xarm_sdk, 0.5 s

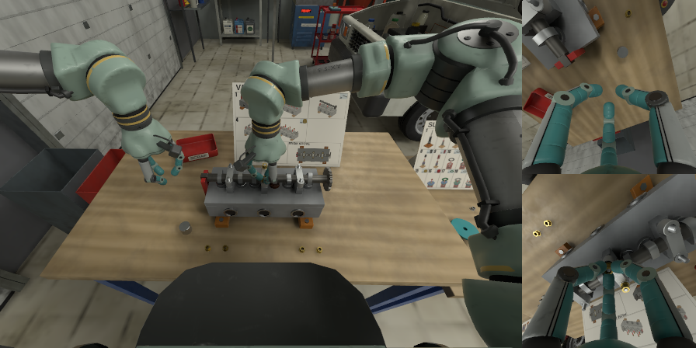R 455 -10 1017, 0 0 -100, 91 41 0, 8, tips 0 -13 146, 10 6 147, -10 6 146. L 434 241 1051, 0 0 -100, -100 1 0, 23, tips 0 20 147, 17 -10 147, -17 -10 147. Base. Head 0 48. Camera 105 1 1417, 67 0 -75, 0 -100 0
right.set_servo_cartesian([455.5, -9.7, 1016.7, 179.7, 0.0, 114.0])
right.set_gripper_position(50)
right.move_thumb(0.0, -12.7, 146.5)
right.move_index(10.5, 5.8, 146.9)
right.move_middle(-10.5, 5.5, 146.2)
left.set_servo_cartesian([434.4, 240.8, 1050.5, 180.0, -0.2, -90.7])
left.set_gripper_position(140)
left.move_thumb(0.0, 19.7, 146.7)
left.move_index(17.3, -9.6, 147.0)
left.move_middle(-17.0, -9.9, 146.7)
base.move(0.0, 0.0, 0.0)
head.move(-0.1, 47.9)

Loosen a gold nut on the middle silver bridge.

right.set_servo_cartesian([454.9, -9.6, 1016.6, 179.9, 0.1, 110.5])
right.set_gripper_position(46)
right.move_thumb(0.0, -14.0, 146.8)
right.move_index(11.8, 5.6, 147.0)
right.move_middle(-10.6, 6.6, 146.3)
left.set_servo_cartesian([434.4, 240.9, 1050.5, 180.0, -0.2, -90.7])
left.set_gripper_position(142)
left.move_thumb(0.0, 20.2, 146.8)
left.move_index(17.6, -9.7, 147.1)
left.move_middle(-17.1, -10.1, 146.7)
base.move(0.1, 0.0, 0.0)
head.move(-0.2, 47.8)
